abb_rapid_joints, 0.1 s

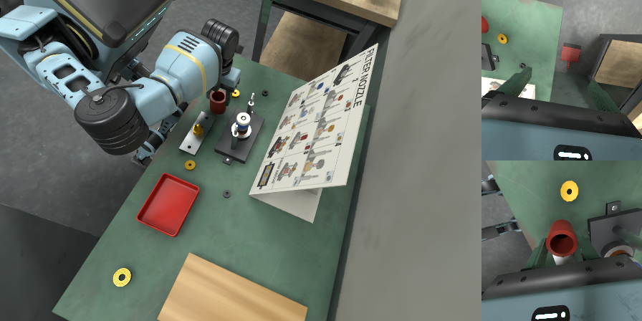R joints 141 25 -94 110 -76 88 -8, 450 -61 50, 0 0 -100, 100 5 0, 54. L joints 159 43 -95 100 -63 103 -122, 487 221 197, 0 0 -100, 0 100 0, 110. Torso joints 265. Base. Camera 674 -513 650, -10 43 -90, 90 43 10
T_ROB_R: MoveAbsJ [141.0,24.8,-93.7,109.9,-76.0,87.8,-8.3], vmax, fine, tool0;
T_ROB_R: g_MoveTo 53.7;
T_ROB_L: MoveAbsJ [158.6,43.4,-94.9,99.7,-63.2,103.2,-121.5], vmax, fine, tool0;
T_ROB_L: g_MoveTo 110.0;
Set_torso [264.9];
Set_base [0.0,0.0,0.0];

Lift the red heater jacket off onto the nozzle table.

T_ROB_R: MoveAbsJ [140.8,24.8,-93.8,110.0,-76.3,87.7,-8.3], vmax, fine, tool0;
T_ROB_R: g_MoveTo 66.7;
Set_base [-0.1,0.0,0.0];
